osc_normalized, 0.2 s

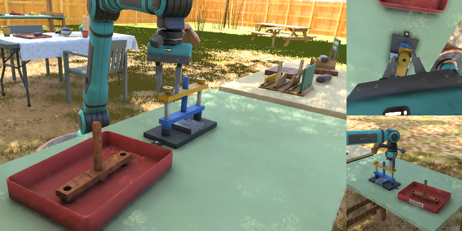R 795 -135 156, 1 0 -100, -77 -64 -1, 38. Base. Camera 1402 -653 372, -70 63 -35, 65 76 6

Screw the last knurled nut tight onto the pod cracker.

[-0.005, 0.003, -0.001, 0.013, -0.008, 0.215, 0.31, 0.000, 0.000, 0.000]
